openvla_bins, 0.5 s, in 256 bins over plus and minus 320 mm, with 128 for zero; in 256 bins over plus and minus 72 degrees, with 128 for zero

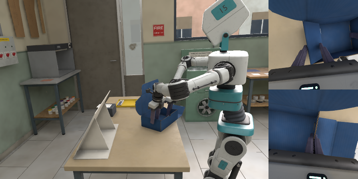R 268 199 1509, -11 91 39, 62 -24 75, 3. L 140 207 1314, -4 85 53, 63 -39 67, 49. Base. Camera 1427, -5 -96 -27

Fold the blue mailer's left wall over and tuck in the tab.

128 128 128 128 128 128 0 125 129 129 115 174 166 170 128 128 128
